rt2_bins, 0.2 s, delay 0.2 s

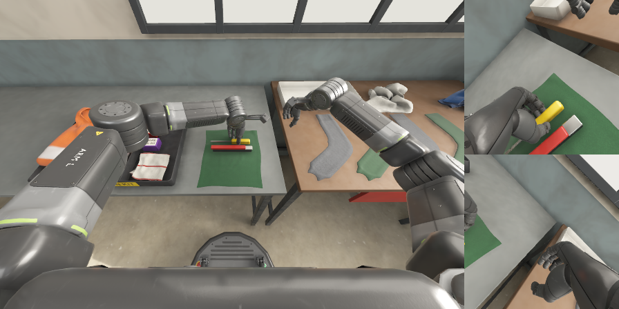R 602 -248 92, 0 0 -100, 97 22 0, 36, tips 15 21 124, 21 72 125, 4 72 125, -13 73 122, -28 75 110. L 546 -30 21, -22 3 -98, -97 13 22, 15, tips 15 -32 124, 21 -63 125, 4 -61 125, -13 -59 122, -27 -60 109. Base. Head 0 52. Camera 93 -2 559, 57 0 -82, 0 -100 0

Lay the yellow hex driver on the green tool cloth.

0 128 128 128 128 128 128 160 128 128 128 128 128 128 128 128 128 128 128 128 128 128 128 128 128 130 128 128 128 254 128 128 128 128 128 128 128 128 128 128 128 128 128 128 128 128 128 128 128 128
